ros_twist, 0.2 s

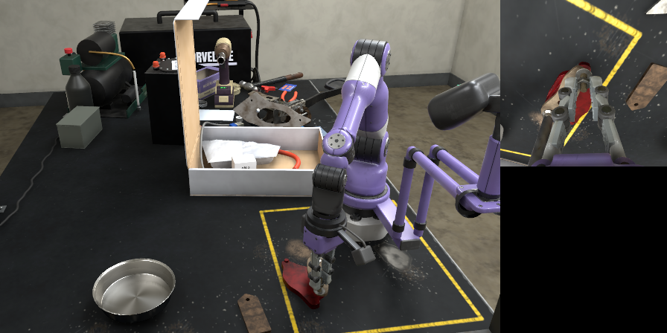R 168 254 74, 0 0 -100, 88 47 0, 13. Camera 385 883 658, -12 -87 -48, -99 14 0

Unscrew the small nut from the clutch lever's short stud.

twist: {linear: {x: 0.000, y: -0.001, z: 0.002}, angular: {x: 0.00, y: 0.00, z: 2.23}}
gripper: {position: 0.010}
